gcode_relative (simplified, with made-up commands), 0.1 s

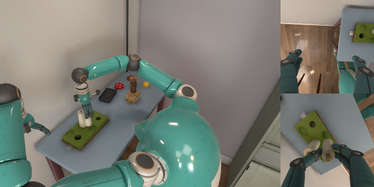R 467 28 168, 0 -1 -100, -86 51 0, 22, tips 0 -19 145, 12 19 147, -12 20 146. L 432 349 280, 1 0 -100, 0 -100 0, 126, tips 0 75 145, 12 -74 147, -12 -74 147. Base. Camera -100 548 865, 36 -71 -61, -88 -48 5

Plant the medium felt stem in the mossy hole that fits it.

T1 G91 G1 X6.0 Y18.6 Z-6.7 A-0.1 B0.1 C0.6 S6.5
T1 M100 (thumb) 0.0 2.0 -1.0
T1 M100 (index) 0.0 -1.0 -1.0
T1 M100 (middle) 0.0 -1.1 -0.2
